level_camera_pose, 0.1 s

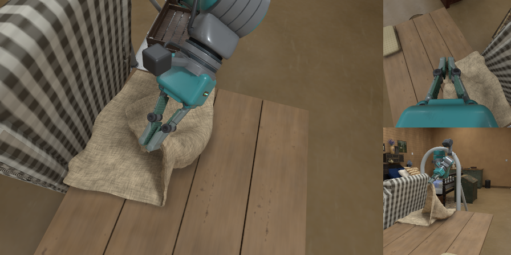R -52 320 138, -50 62 -61, -77 0 63, 4. Camera 1463, 4 89 45, 100 -4 0
R487580285450562439423500563004

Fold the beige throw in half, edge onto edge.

R487580285450561439423500564000
